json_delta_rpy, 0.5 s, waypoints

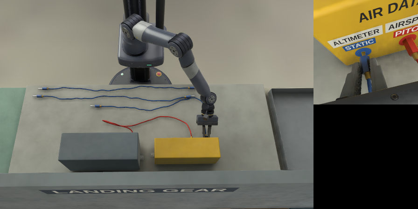R 624 406 48, 77 -1 -64, 0 -100 2, 17. Base. Camera 1144 108 1547, -43 1 -90, 1 100 1

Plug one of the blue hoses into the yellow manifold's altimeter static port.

{"arm": {"position": {"x": 30.0, "y": -0.3, "z": 2.0}, "rotation": {"roll": 0.3, "pitch": -1.5, "yaw": 0.1}, "grip": 0.00}, "base": {"forward": 0.2, "left": 0.0, "turn_left": 0.0}}
